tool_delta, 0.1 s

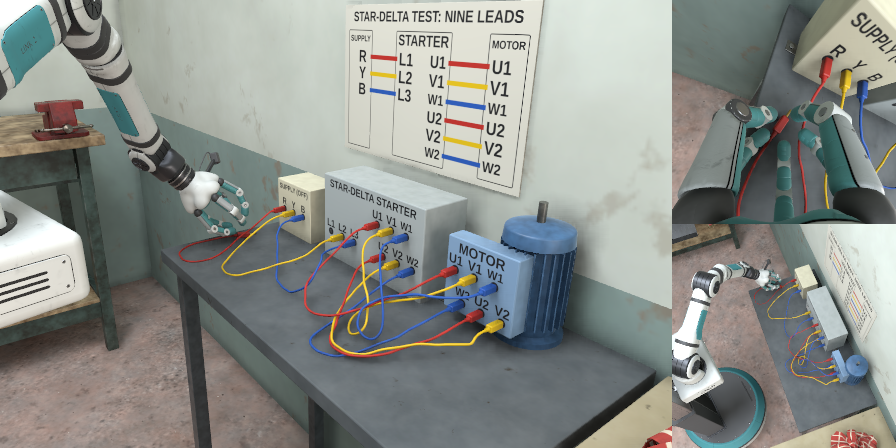R -236 448 1228, 63 72 28, 19 21 -96, 38, tips 0 -27 146, 25 -8 147, 16 22 147, -16 22 147, -25 -9 147. Base. Camera 493, 0 35 94, 100 0 0

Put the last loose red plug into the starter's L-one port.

R501501511489503511500t500500501i500500500m500500500r500500501l500500500 B500500500
